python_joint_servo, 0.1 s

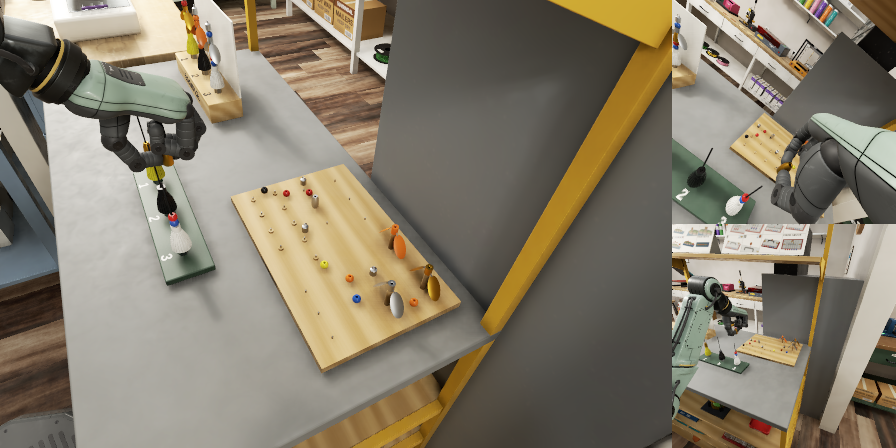R joints 11 8 135 1 -101 -1, 545 -67 204, 7 -2 -100, 98 -16 7, 2, tips 22 41 128, 25 68 131, 8 54 76, -13 52 67. Torso joints 720. Base. Camera 408 -553 570, 48 51 -72, 77 -64 6
arm.servo_j([0.190, 0.135, 2.351, 0.012, -1.767, -0.021])
arm.gripper.move(0.002)
arm.move_thumb(0.022, 0.041, 0.128)
arm.move_index(0.025, 0.068, 0.131)
arm.move_middle(0.008, 0.054, 0.076)
arm.move_ring(-0.013, 0.052, 0.067)
torso.move(0.720)
base.move(0.000, 0.000, 0.000)

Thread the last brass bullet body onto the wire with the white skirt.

arm.servo_j([0.174, 0.079, 2.363, 0.005, -1.737, -0.010])
arm.gripper.move(0.000)
arm.move_thumb(0.024, 0.050, 0.124)
arm.move_index(0.026, 0.059, 0.126)
arm.move_middle(0.009, 0.054, 0.076)
base.move(0.000, 0.000, -0.001)
